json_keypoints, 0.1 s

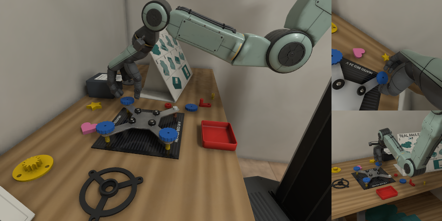R 642 -195 79, -8 -2 -100, 86 -51 -6, 51, tips 20 21 149, 31 90 150, 8 91 150, -13 50 71. Camera 611 375 317, -16 -86 -48, -99 17 2
{"arm": {"points": [651.4, -193.3, 199.0, 611.8, -177.2, 81.4, 672.6, -213.0, 77.3], "thumb": [19.7, 20.6, 149.0], "index": [30.7, 90.1, 149.9], "middle": [8.3, 90.6, 149.9], "ring": [-13.4, 50.5, 70.5]}}

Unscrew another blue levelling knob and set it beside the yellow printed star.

{"arm": {"points": [669.1, -188.3, 200.0, 614.8, -164.6, 89.6, 663.6, -216.8, 78.1], "thumb": [19.5, 19.5, 149.0], "index": [30.8, 90.9, 149.9], "middle": [8.3, 91.4, 149.8], "ring": [-13.3, 48.5, 78.5]}}
